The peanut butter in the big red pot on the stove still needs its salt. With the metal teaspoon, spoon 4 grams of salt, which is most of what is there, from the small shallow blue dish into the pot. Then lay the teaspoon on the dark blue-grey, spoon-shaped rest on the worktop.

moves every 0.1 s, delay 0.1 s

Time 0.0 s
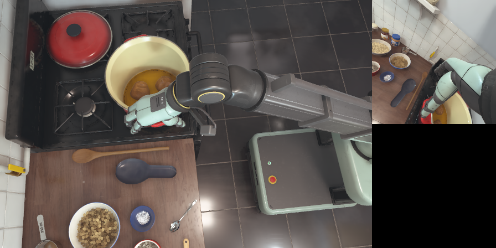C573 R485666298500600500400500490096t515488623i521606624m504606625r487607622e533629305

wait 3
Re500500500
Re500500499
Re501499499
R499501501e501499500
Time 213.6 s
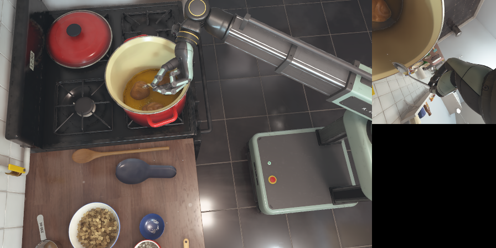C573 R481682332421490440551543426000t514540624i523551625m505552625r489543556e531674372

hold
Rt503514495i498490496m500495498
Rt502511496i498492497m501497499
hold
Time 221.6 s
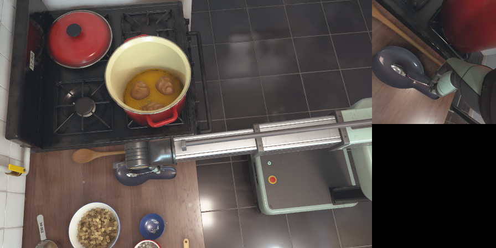C573 R478755284522584450506550587000t514539624i524550626m506552625r489543556e494697289

hold
hold
hold
hold
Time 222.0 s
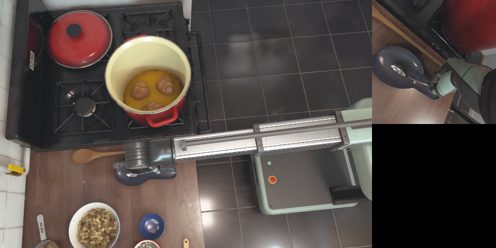C573 R478755284522584450506550587000t514539624i524550626m506552625r489543556e494697289

hold
hold
hold
hold
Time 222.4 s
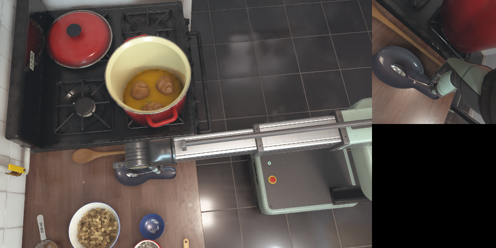C573 R478755284522584450506550587000t514539624i524550626m506552625r489543556e494697289

hold
hold
hold
hold
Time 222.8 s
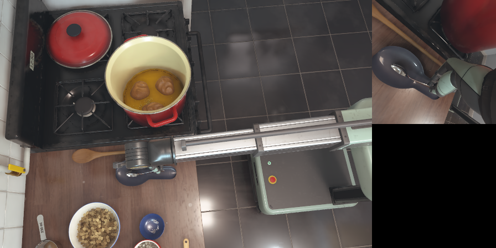C573 R478755284522584450506550587000t514539624i524550626m506552625r489543556e494697289

hold
hold
hold
hold
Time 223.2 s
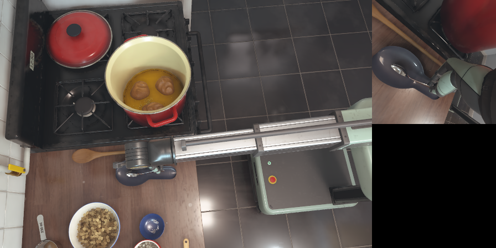C573 R478755284522584450506550587000t514539624i524550626m506552625r489543556e494697289

hold
hold
hold
hold
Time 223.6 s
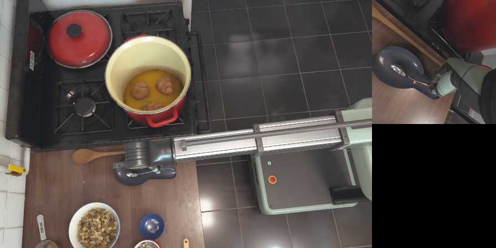C573 R478755284522584450506550587000t514539624i524550626m506552625r489543556e494697289

hold
hold
hold
hold
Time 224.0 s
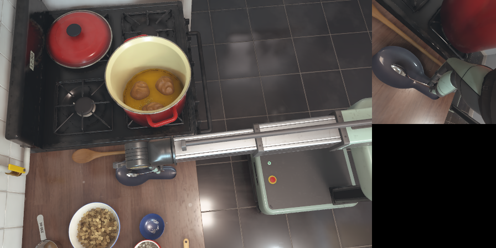C573 R478755284522584450506550587000t514539624i524550626m506552625r489543556e494697289

hold
hold
hold
hold
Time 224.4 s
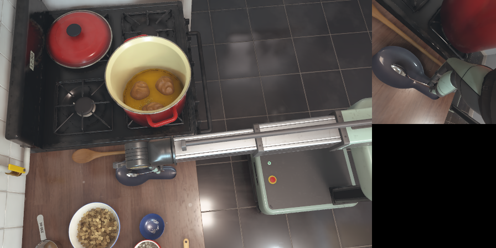C573 R478755284522584450506550587000t514539624i524550626m506552625r489543556e494697289

hold
hold
hold
hold
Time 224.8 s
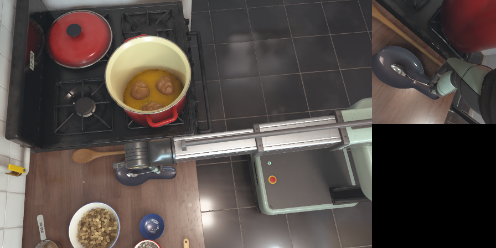C573 R478755284522584450506550587000t514539624i524550626m506552625r489543556e494697289

hold
hold
hold
hold
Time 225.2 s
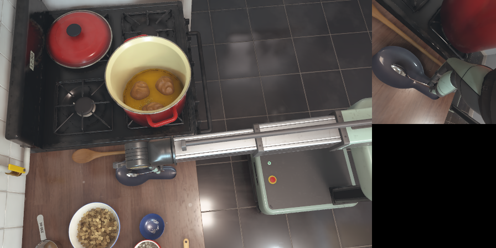C573 R478755284522584450506550587000t514539624i524550626m506552625r489543556e494697289

hold
hold
hold
hold
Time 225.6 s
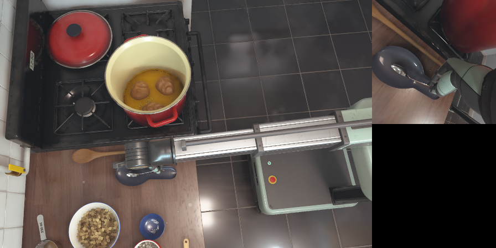C573 R478755284522584450506550587000t514539624i524550626m506552625r489543556e494697289

hold
hold
hold
hold
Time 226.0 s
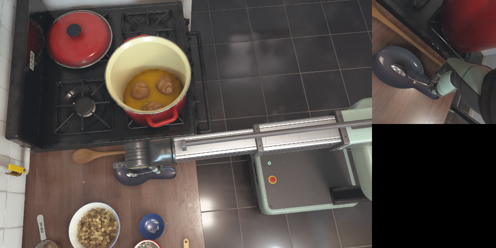C573 R478755284522584450506550587000t514539624i524550626m506552625r489543556e494697289

hold
hold
hold
Rt504512496i498494498
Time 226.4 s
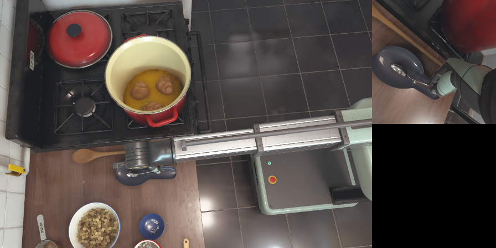C573 R478755284522584450506550587000t514539624i524550626m506552625r489543556e494697289

hold
hold
hold
hold
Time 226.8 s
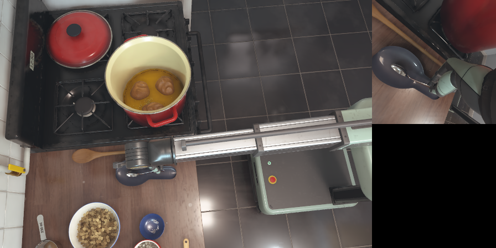C573 R478755284522584450506550587000t515540624i524551626m506553625r489543556e494697289

hold
hold
hold
hold
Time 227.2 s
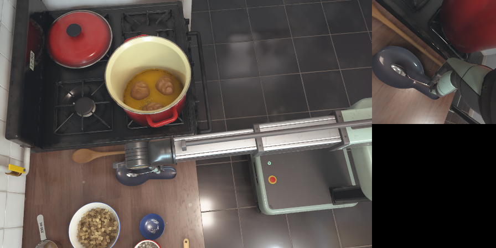C573 R478755284522584450506550587000t515540624i524551626m506553625r489543556e494697289

hold
hold
hold
hold
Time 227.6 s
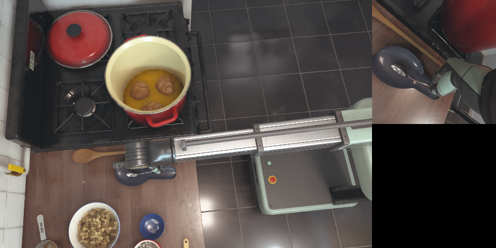C573 R478755284522584450506550587000t515540624i524551626m506553625r489543556e494697289

hold
hold
hold
hold
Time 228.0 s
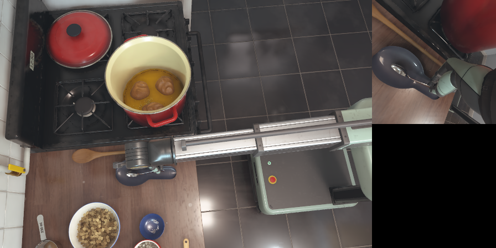C573 R478755284522584450506550587000t515540624i524551626m506553625r489543556e494697289

hold
hold
hold
hold
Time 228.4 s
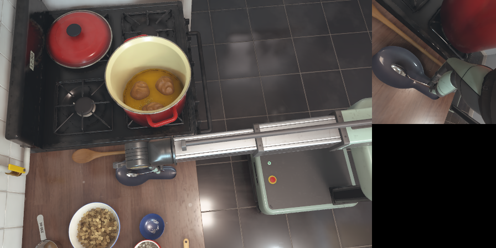C573 R478755284522584450506550587000t515540624i524551626m506553625r489543556e494697289

hold
hold
hold
Rt502509497i499495498m499496498
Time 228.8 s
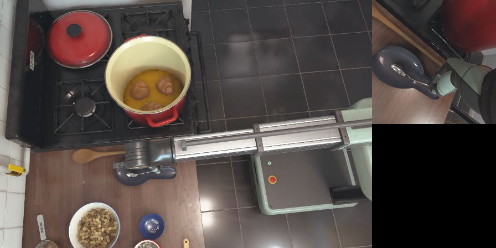C573 R478755284522584450506550587000t515540624i524551626m506553625r489543556e494697289

Rt501503499i500498499m500499499
Rt500499500i500501500m500501500
hold
Rt500499500i499501500m500501500
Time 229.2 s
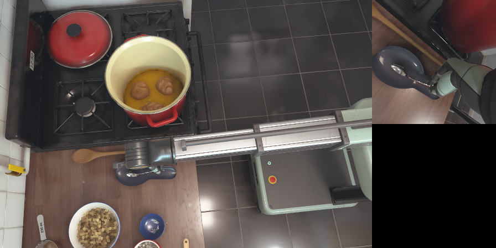C573 R478755284522584450506550587000t514538625i524552626m506554625r489543556e494697289

Ri499501500m500501500
Rt501497500i500503500m500503500
Rt501494500i500508500m500506500r500499503
Rt501491500i500511500m500509500r500499505
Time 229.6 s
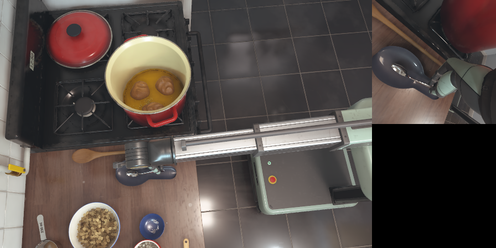C573 R478755284522584450506550587004t515536625i524554626m506556625r489543556e494697289

Rt500489500i500513500m500511500r500499506
Rt500489500i500512500m500511500r501499506
Rt500491500i500510500m500509500r501499505
Rt500495500r500499504
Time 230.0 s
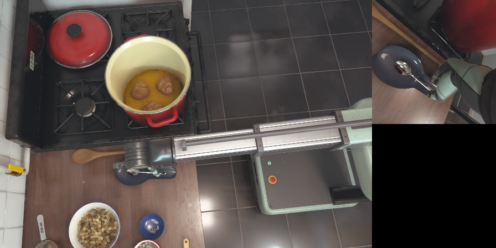C573 R478755284522584450506550587030t515524625i524569626m506569625r490541563e494697289

Rt500498500
hold
hold
hold
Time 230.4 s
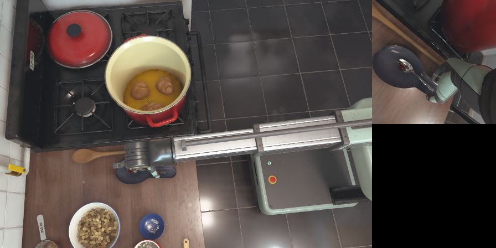C573 R478755284522584450506550587037t515521625i523573626m506572625r490540566e494697289

hold
hold
R501499500
R503500500
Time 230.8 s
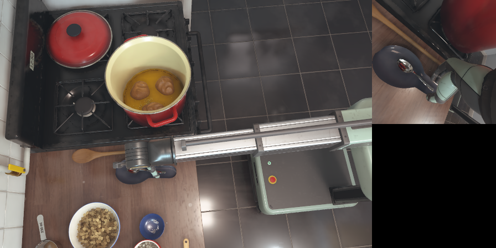C573 R478755284522584450506550587037t515521625i523573626m506572625r490540566e494697289

R506500500
R510500500
R515498500
R520495500
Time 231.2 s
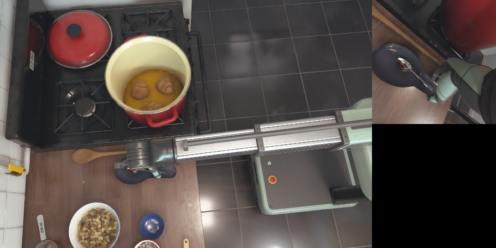C573 R480755284522584450506550587037t515521625i523573626m506572625r490540566e496697289

R523487499
R524478497499500500500
R523469495496501501500
R523463493492502503500
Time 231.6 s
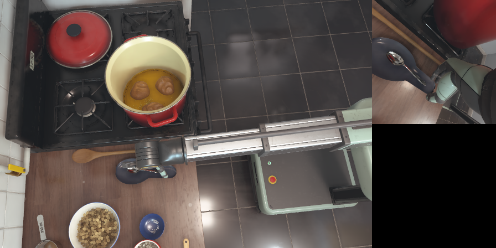C573 R487751284522584450506550586037t515521625i523573626m506572625r490540566e504692289

R521458491489502504500
R520456489486502504500
R518455488485502504500
R516456487485503504500
